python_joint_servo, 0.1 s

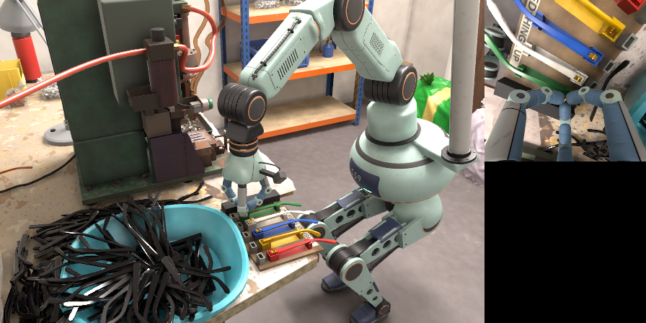R joints -22 30 76 -5 61 25, 544 214 32, 0 1 -100, 100 -1 0, 5, tips 0 -10 133, 9 5 133, -9 5 132. Torso joints 50. Base. Camera 848 926 593, -34 -80 -49, -92 40 -3
arm.servo_j([-0.387, 0.523, 1.334, -0.095, 1.061, 0.434])
arm.gripper.move(0.005)
arm.move_thumb(0.000, -0.010, 0.133)
arm.move_index(0.009, 0.005, 0.133)
arm.move_middle(-0.009, 0.005, 0.132)
torso.move(0.050)
base.move(0.000, 0.000, 0.000)

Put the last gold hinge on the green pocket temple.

arm.servo_j([-0.390, 0.530, 1.334, -0.106, 1.055, 0.443])
arm.gripper.move(0.000)
arm.move_thumb(0.000, -0.005, 0.129)
arm.move_index(0.002, 0.001, 0.127)
arm.move_middle(-0.003, 0.001, 0.127)
